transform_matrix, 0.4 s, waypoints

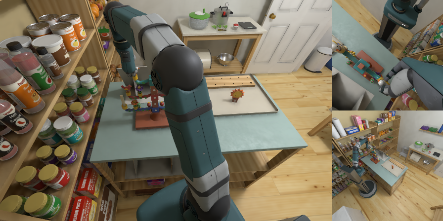R 617 47 372, 57 -21 -80, -75 28 -60, 6, tips 16 30 125, 16 60 126, 7 44 68. Base. Head -23 49. Camera 12 143 776, 61 -26 -75, -39 -92 0
matrix: -0.344 -0.749 0.566 0.617 -0.939 0.275 -0.207 0.047 0.000 -0.603 -0.798 0.372; gripper: 0.006; thumb: 0.016 0.030 0.125; index: 0.016 0.060 0.126; middle: 0.007 0.044 0.068
base: 0.000 0.000 0.000
head: -0.399 0.850

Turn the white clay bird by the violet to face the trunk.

matrix: -0.345 -0.749 0.566 0.619 -0.938 0.276 -0.208 0.046 -0.001 -0.603 -0.798 0.372; gripper: 0.000; thumb: 0.016 0.033 0.124; index: 0.016 0.057 0.125; middle: 0.007 0.043 0.068
